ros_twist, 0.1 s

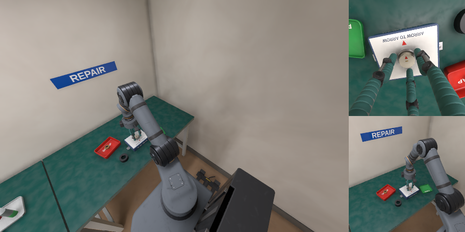R 587 -121 67, -1 0 -100, -54 84 0, 46. Camera -6 106 809, 48 -55 -69, -76 -65 0

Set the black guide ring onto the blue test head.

twist: {linear: {x: 0.000, y: 0.007, z: 0.055}, angular: {x: 0.00, y: 0.00, z: 0.52}}
gripper: {position: 0.076}
